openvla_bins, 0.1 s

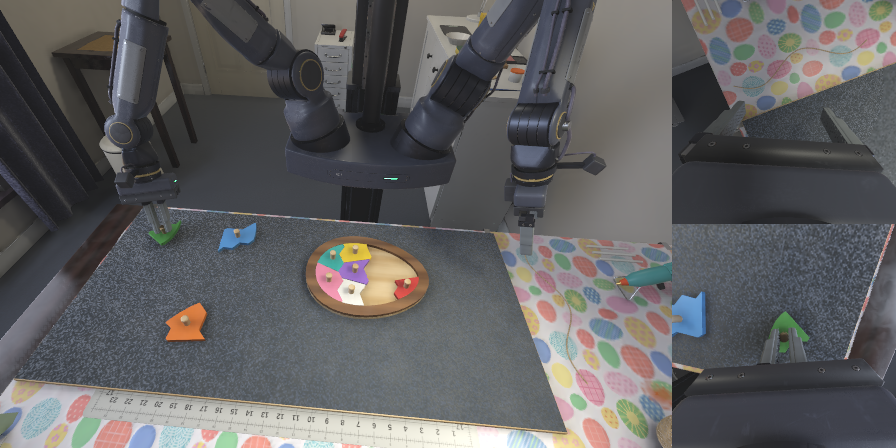R -408 7 751, 5 89 45, -97 15 -18, 12. L 396 12 652, 28 79 54, -50 60 -62, 110. Base. Camera 593, 3 -71 -71

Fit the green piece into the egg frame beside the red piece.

136 120 118 128 126 125 0 128 128 128 128 128 128 255 128 128 128
